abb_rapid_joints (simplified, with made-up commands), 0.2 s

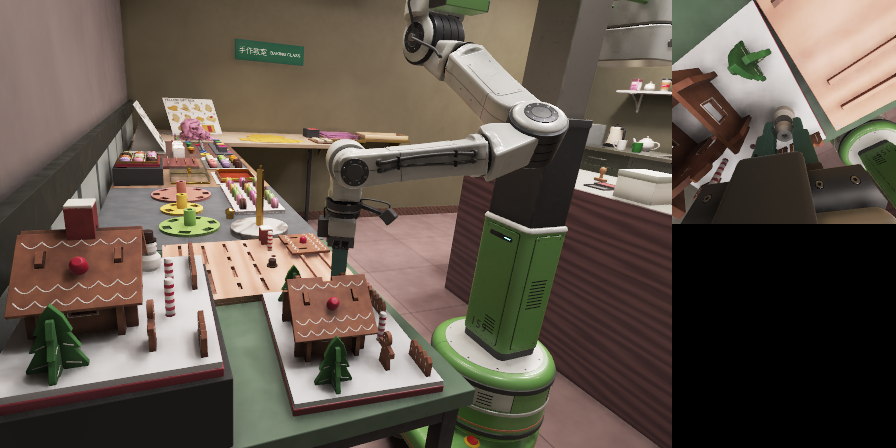R joints -98 64 110 108 -59 -81 8, 615 204 58, 0 0 -100, -42 -91 0, 25. Torso joints 596. Base. Camera 927 888 404, -38 -87 -31, -92 38 7
MoveAbsJ [-98.4,63.7,110.3,107.8,-58.6,-80.9,8.0], v10, fine, tool0;
g_MoveTo 24.5;
Set_torso [595.5];
Set_base [0.0,0.0,0.0];

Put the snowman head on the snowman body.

MoveAbsJ [-98.4,63.4,110.6,107.3,-58.3,-80.6,8.2], v30, fine, tool0;
g_MoveTo 23.0;
